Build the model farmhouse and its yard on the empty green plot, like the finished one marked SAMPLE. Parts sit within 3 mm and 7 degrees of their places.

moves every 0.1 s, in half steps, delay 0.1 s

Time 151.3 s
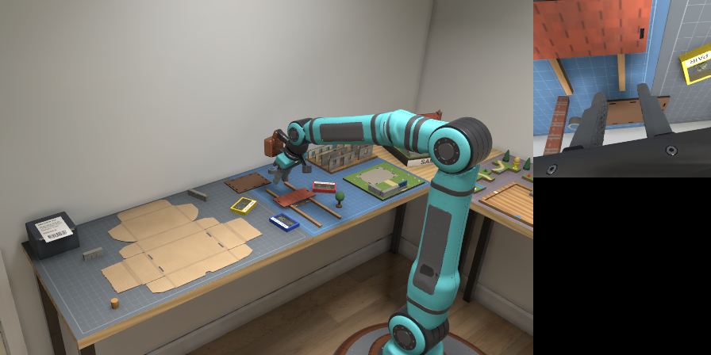C529 R513720647469591527435500424034

R348502485505490509500
R348502485505490506500
R348502486505490506500
R348504486503492508500
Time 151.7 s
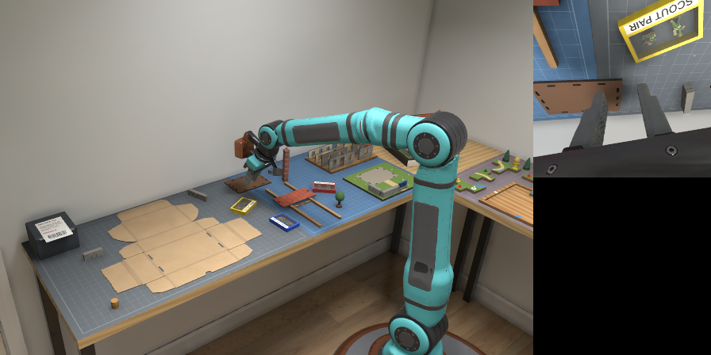C529 R487721645464589528439501421034

R349508489503492508500
R355518492503494508500
R369528496504494505500
R403536505
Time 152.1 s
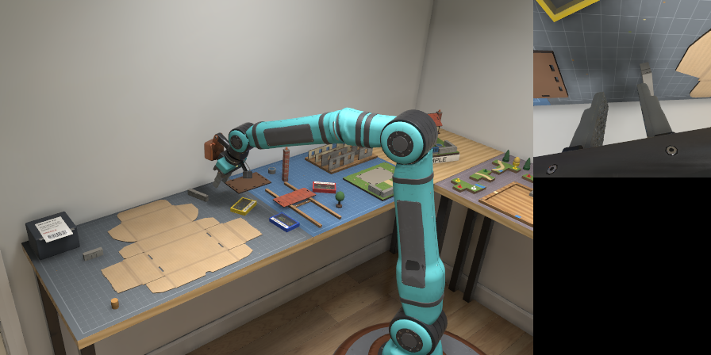C529 R461723643460587528443500418034

R438538509
R471526508499498503500
hold
hold
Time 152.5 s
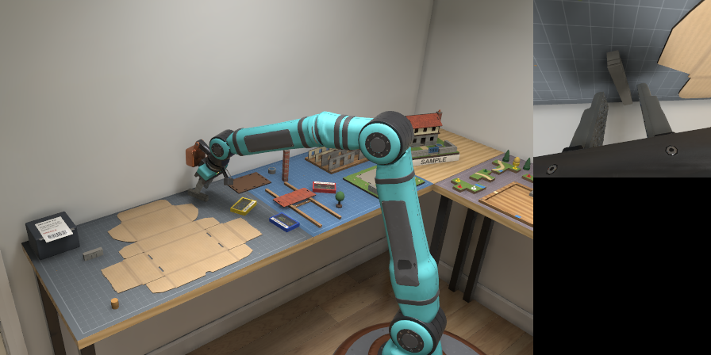C529 R450729644459587528444500417034

hold
hold
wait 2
R506498501
hold
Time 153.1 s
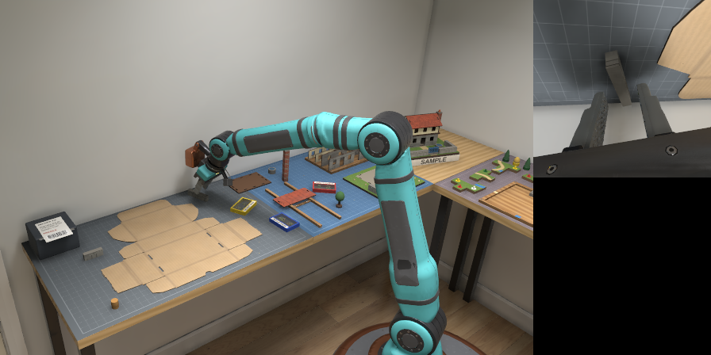C529 R450729644459587528444500417034

hold
R503496501
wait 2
R498504501
R495512503
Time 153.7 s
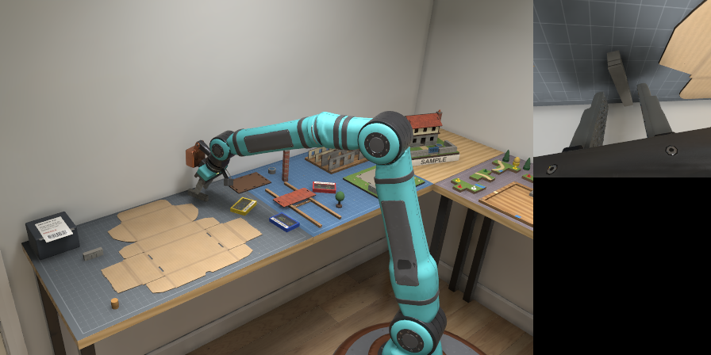C529 R450729644459587528444500417034

R490520507
R489524509
R489524509
R491520508
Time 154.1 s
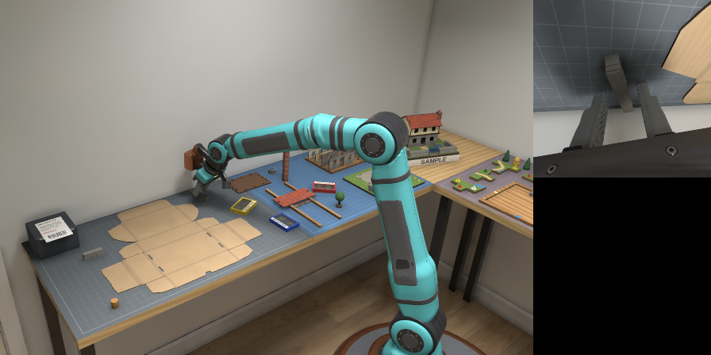C529 R448734646459587528444500417034

R493514504
R497508502
hold
hold
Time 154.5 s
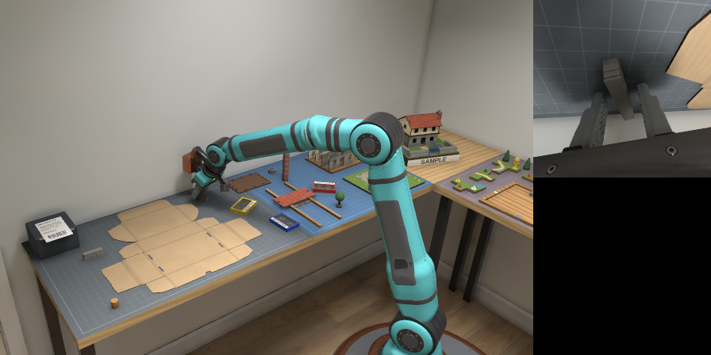C529 R447736646459587528444500417034

R503498501
hold
hold
R502496499500500500474
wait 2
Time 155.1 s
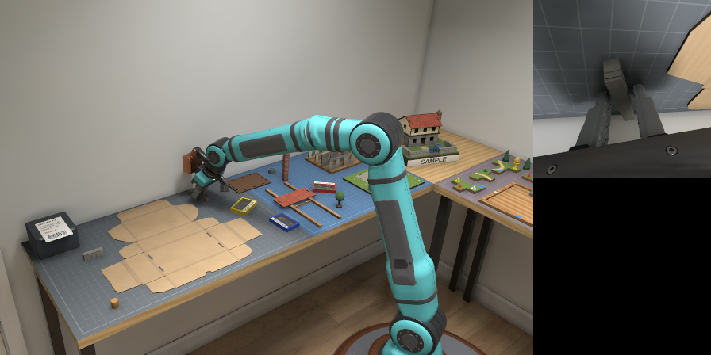C529 R447736646459587528444500417014

hold
R503486501
R504468499
R521448503501498502500
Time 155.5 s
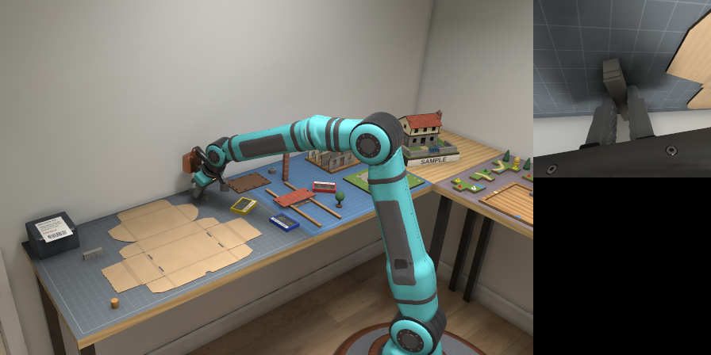C529 R447735646459587528444500417013

R546432508501496502500
R582430515500492500500
R616440520500488500500
R637456524500484500500
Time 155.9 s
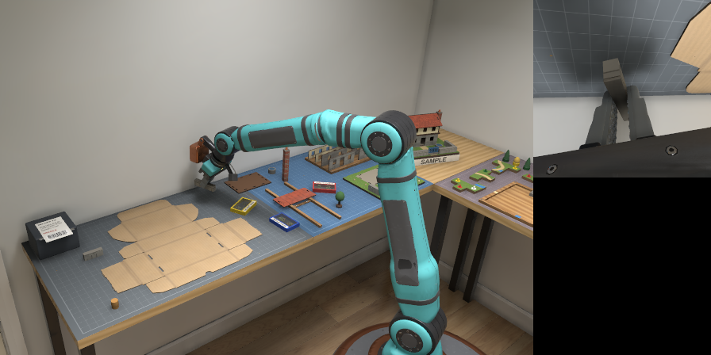C529 R458724649457587526448500415013

R648472524500480500500
R650482524500478500500
R652488525500478500500
R650490524499476498500
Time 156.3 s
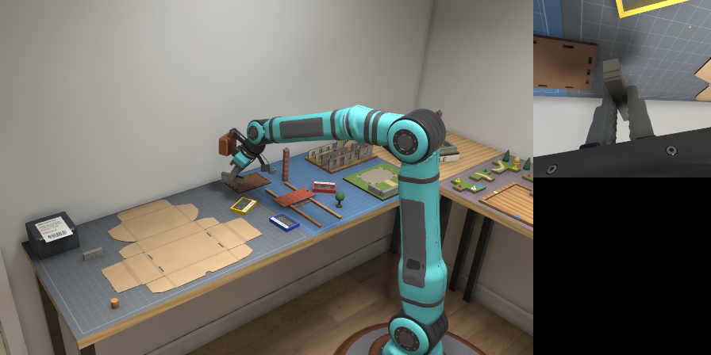C529 R484720653454586521459500409013

R651490524499474498500
R650490523499474498500
R651490524500472500500
R650490524502470499500
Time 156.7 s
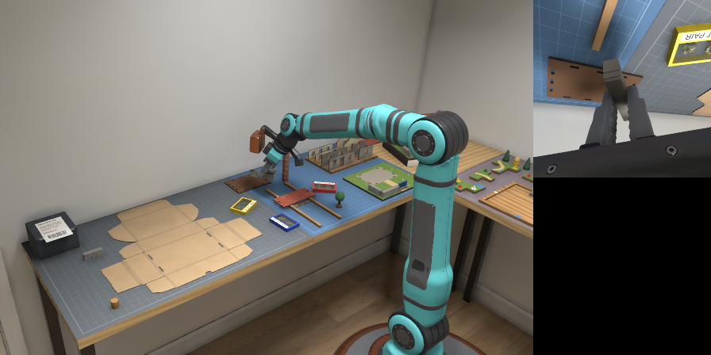C529 R510719657451586513474500403013

R651492523501468498500
R651490524500468498500
R652492523500468498500
R652492524500468498500
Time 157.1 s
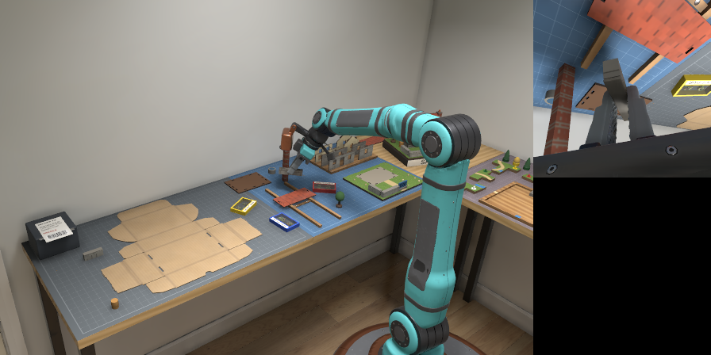C529 R536718662449586504493500400013

R652492521500466498500
R653490523500466498500
R651492522500466498500
R653492522500466498500
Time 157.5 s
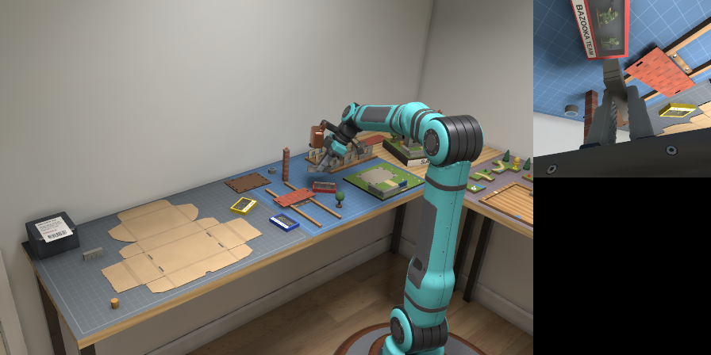C529 R562716666449586494513501401013

R652492524499468496500
R652490524499468496500
R653492524499470498500
R654492523499470498500
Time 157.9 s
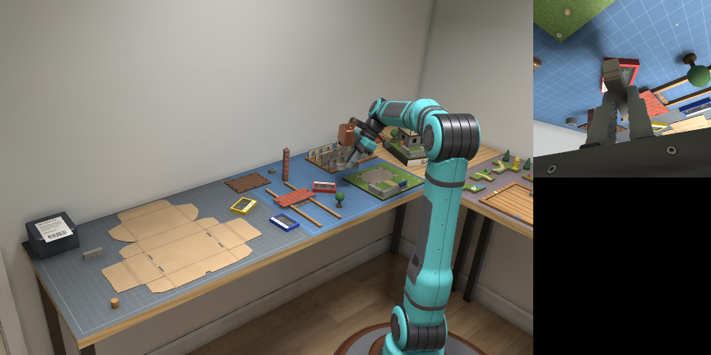C529 R589715670452586485532501405013

R654492524499472497500
R653492525499474497500
R655494524499474497500
R655498523499476497500
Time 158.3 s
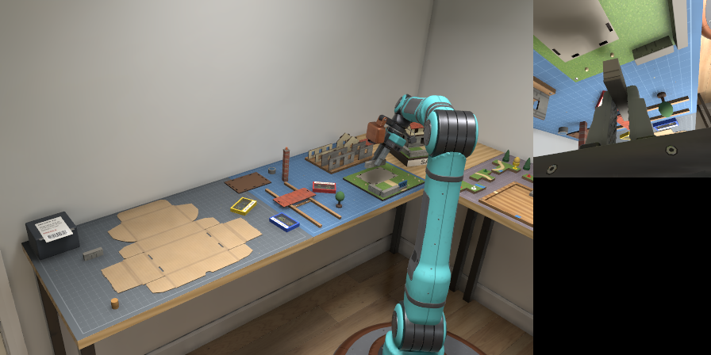C529 R615714674455586477546501411013

R652504524499478497500
R649516521499480497500
R641530519499482497500
R614548513499486497500
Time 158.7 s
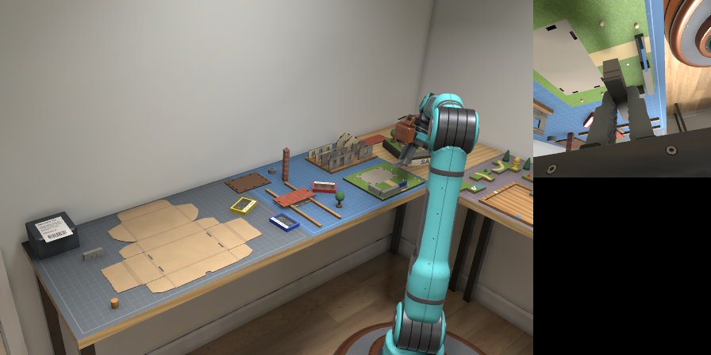C529 R641716678458586472557501418013

R574568506
R537576497501496496500
R510572493
R498550493501498498500
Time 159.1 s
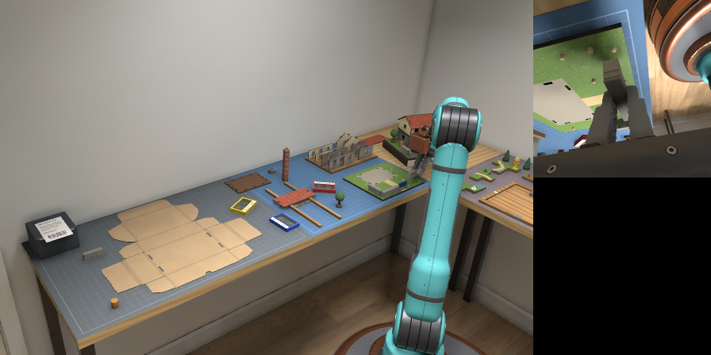C529 R650728679460587470560500420013

R496526495
hold
hold
hold
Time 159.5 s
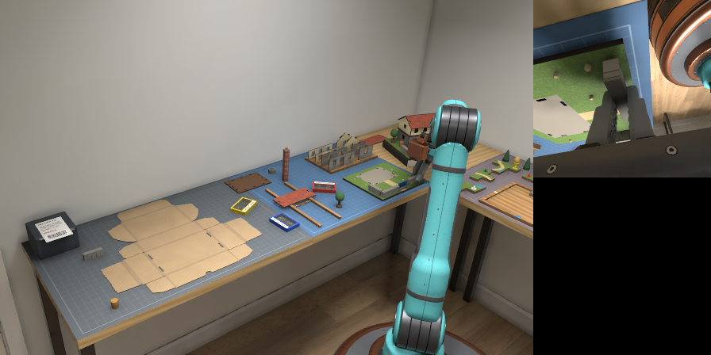C529 R650732678460587470561500421013

hold
hold
R498498496
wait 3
R495496496499500502500
R494496495498500503500
R495498494
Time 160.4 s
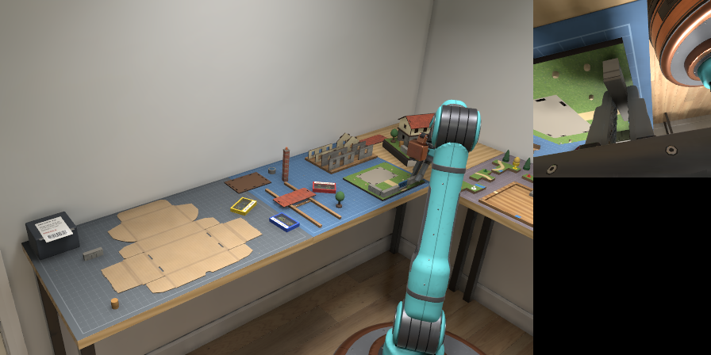C529 R649732678460586470561500421013

R498500496
hold
R500502497
R500504497
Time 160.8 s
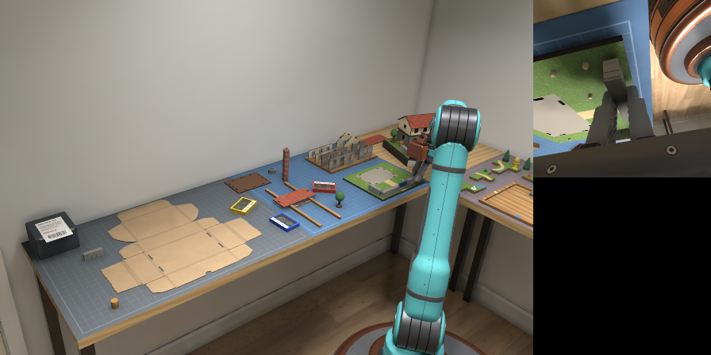C529 R649732678459586469561500421013

R500506497
R500506497
R500506497
R500504497
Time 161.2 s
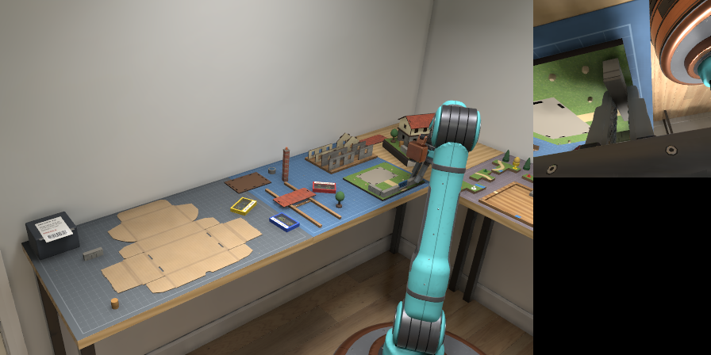C529 R649734677459586469561500421013

hold
hold
R500500497499500502512
hold
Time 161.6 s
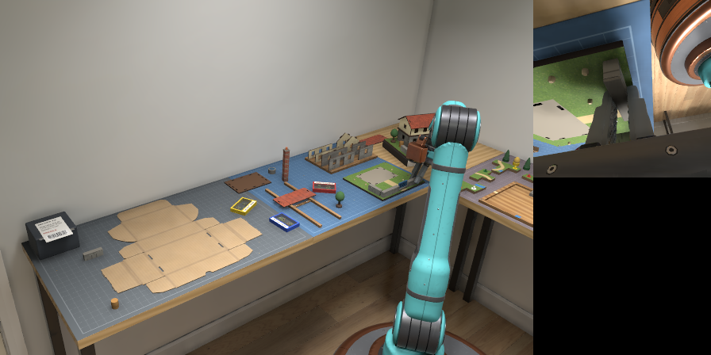C529 R649734677459586469561500421015

hold
hold
R503488502
R511472509
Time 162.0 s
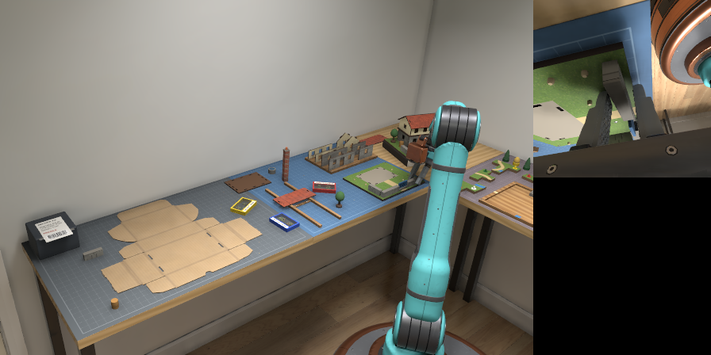C529 R649734678459585469561500421025

R523448515501500498500
R535426524
R527414531502500497525
R505416536
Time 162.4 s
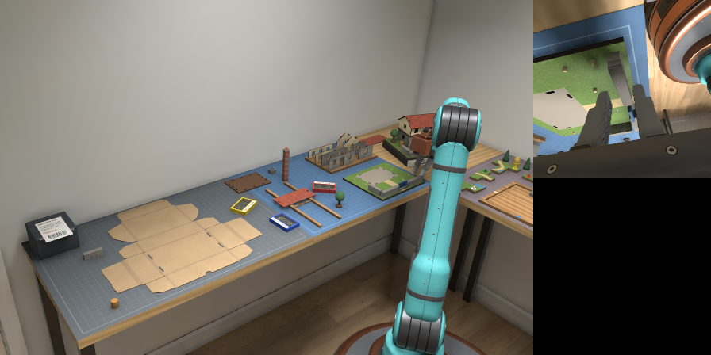C529 R654724682459586469561500420027

R461426541504500495500
R415442546505500494500
R378458545507500490500
R359474543509500489500
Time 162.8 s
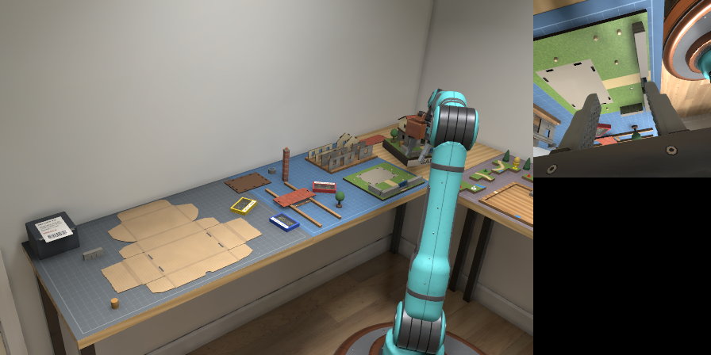C529 R643713690463588471561500421050

R351486540510500490500
R348494537511500489500
R346498533511500489500
R344500529513500487500
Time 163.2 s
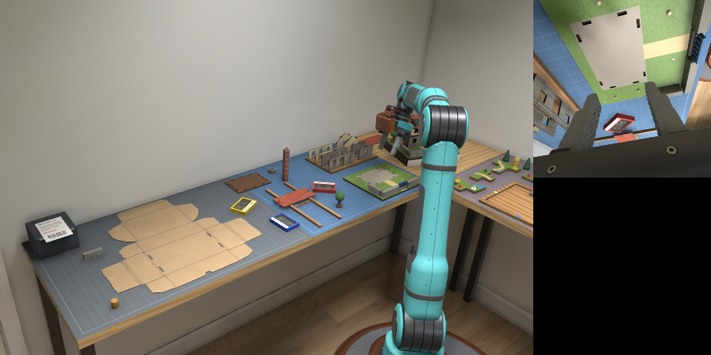C529 R617712697470592476561499421050

R343500523514500485500
R343500520514500485500
R344500516514502485500
R343500510514500485500
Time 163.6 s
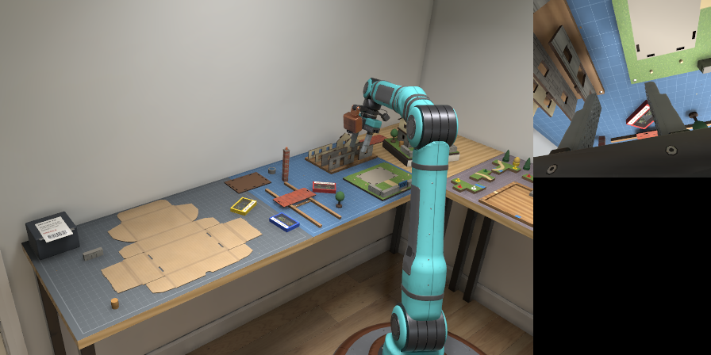C529 R590712701479596483561500421050

R344500504514500485500
R342498500514500485500
R342498495513500487500
R343500491511500486500
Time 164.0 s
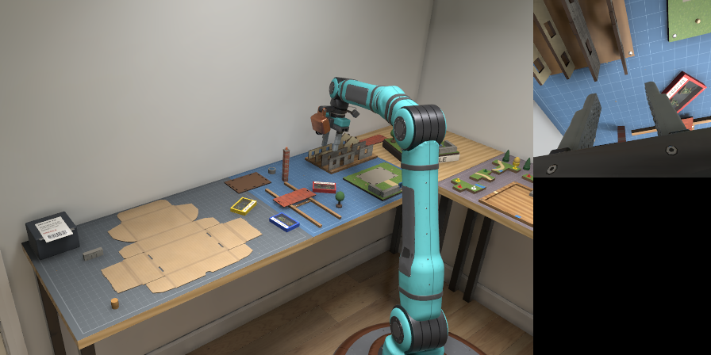C529 R563712702488599491561500421050

R344504487510500487500
R343506485511500489500
R345514482510500490500
R348528485509500492500
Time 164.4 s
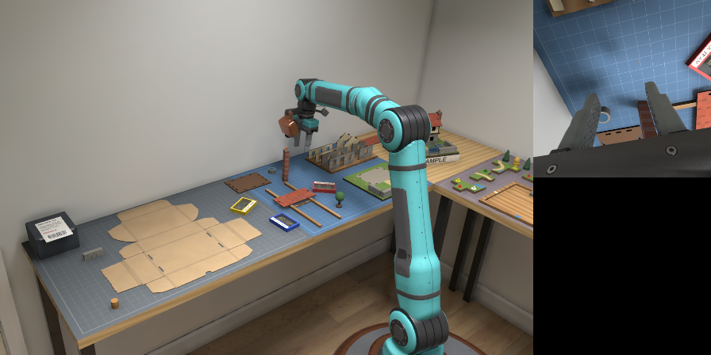C529 R535714700496600497561500420050

R368548485508500493500
R396568488
R434576490502500497500
R466574495
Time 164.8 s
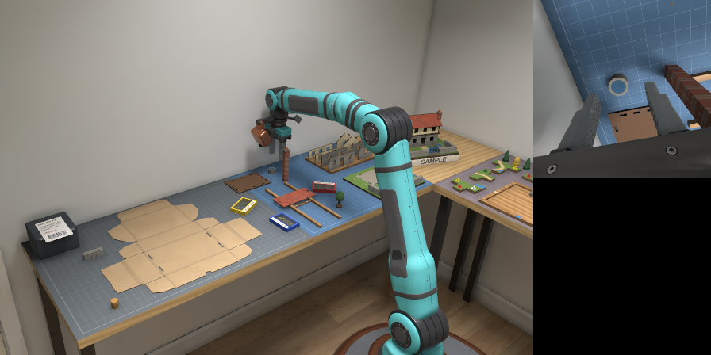C529 R516724698500600500561500420050

R490554497
R500528497
R501510498
hold
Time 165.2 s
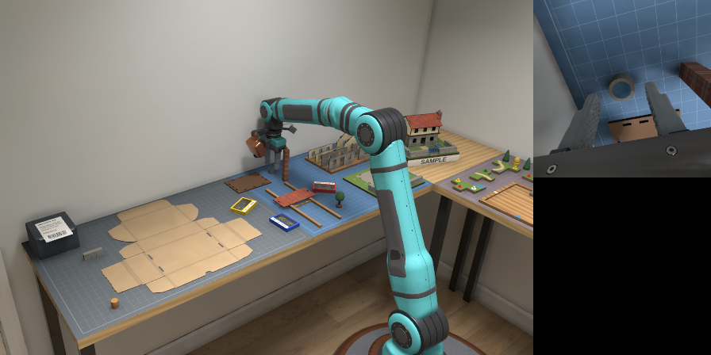C529 R514731698500600500560500420050

hold
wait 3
R503496500
hold
hold
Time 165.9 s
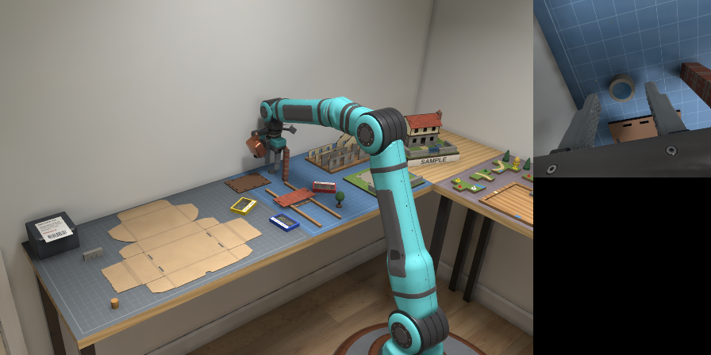C529 R514732698500600500561500420050

hold
R500506497
R500514497
R500522497
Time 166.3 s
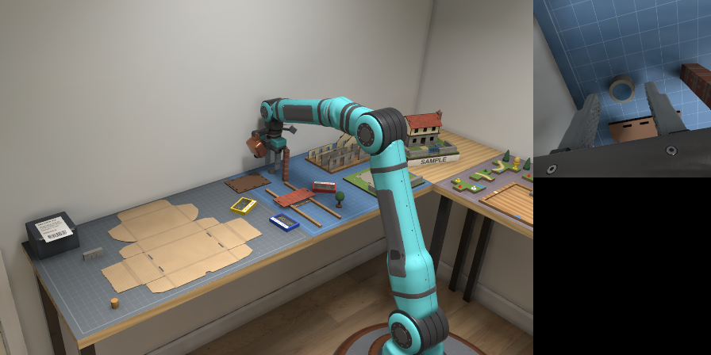C529 R514733698500600500561500420050

R501526498
R501522498
R501516498
hold
